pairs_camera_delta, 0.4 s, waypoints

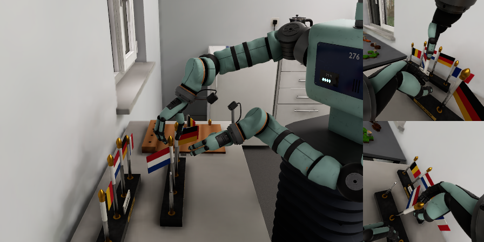R -30 49 886, 2 92 40, -92 18 -35, 25, tips 12 21 104, 20 58 105, 5 58 105. L 39 80 942, -67 31 67, 60 -32 74, 13, tips 13 -27 104, 18 -52 105, 4 -52 105. Base. Camera 589, -1 -92 -38

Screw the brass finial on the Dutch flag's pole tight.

R: position x=-2 y=+0 z=+0 rotation rx=-1.4 ry=-48.2 rz=-20.5 grip=+1 thumb thumb_x=+0 thumb_y=+0 thumb_z=+1 index index_x=+0 index_y=+0 index_z=+0 middle middle_x=+0 middle_y=+0 middle_z=+0 | L: position x=+0 y=+0 z=+0 grip=+1 thumb thumb_x=+0 thumb_y=+0 thumb_z=+0 middle middle_x=+0 middle_y=+0 middle_z=+0 | base forward=+0 left=+0 turn_left=+0.0
